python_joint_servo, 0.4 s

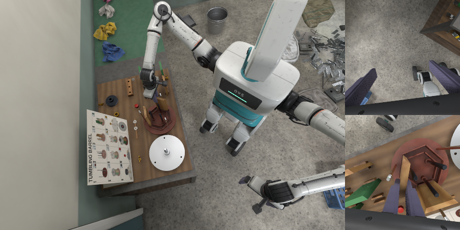R joints -6 123 -10 122 -67 60 92, 334 -411 177, -1 0 -100, 92 38 0, 13. L joints -34 132 32 107 120 -72 36, 428 311 240, 0 0 -100, 0 -100 0, 128. Torso joints 390. Base. Camera 618 91 1163, -25 -32 -91, -65 76 -10
right.servo_j([-0.103, 2.150, -0.179, 2.122, -1.171, 1.054, 1.599])
right.gripper.move(0.013)
left.servo_j([-0.594, 2.299, 0.552, 1.873, 2.101, -1.256, 0.624])
left.gripper.move(0.128)
torso.move(0.390)
base.move(0.000, 0.000, 0.000)

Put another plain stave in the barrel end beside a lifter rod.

right.servo_j([-0.114, 2.152, -0.184, 2.130, -1.191, 1.035, 1.621])
right.gripper.move(0.000)
